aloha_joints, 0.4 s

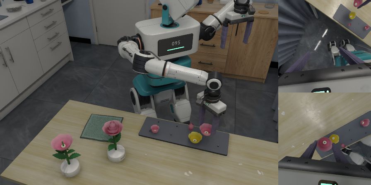R joints 104 7 -108 65 -71 81 -47, 544 -30 156, 0 1 -100, -98 -20 -1, 66. L joints 0 127 42 118 -37 101 -132, 270 272 398, 0 0 -100, 0 -100 0, 128. Torso joints 312. Base. Camera 1239 -588 994, -76 26 -59, 35 94 -4
[-0.004, 2.219, 0.731, 2.055, -0.651, 1.758, -2.306, 1.00, 1.807, 0.127, -1.886, 1.134, -1.235, 1.413, -0.828, 0.51, 0.312, 0.000, 0.000, 0.000]

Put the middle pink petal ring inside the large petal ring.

[-0.003, 2.220, 0.731, 2.055, -0.651, 1.758, -2.306, 1.00, 1.931, 0.388, -1.886, 1.362, -1.204, 1.480, -0.918, 0.47, 0.312, 0.000, 0.000, 0.000]
